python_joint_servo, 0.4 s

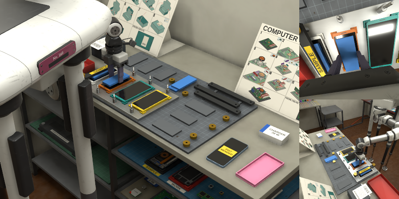R joints -69 100 101 112 84 76 -26, 686 111 904, 0 -1 -100, -28 -96 1, 45. Torso joints 672. Base. Camera -774 -891 1929, 73 42 -54, 49 -87 -2
arm.servo_j([-1.200, 1.742, 1.757, 1.955, 1.474, 1.333, -0.448])
arm.gripper.move(0.045)
torso.move(0.672)
base.move(0.000, 0.000, 0.000)

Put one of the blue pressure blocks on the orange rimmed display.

arm.servo_j([-1.195, 1.733, 1.769, 1.952, 1.486, 1.325, -0.443])
arm.gripper.move(0.040)
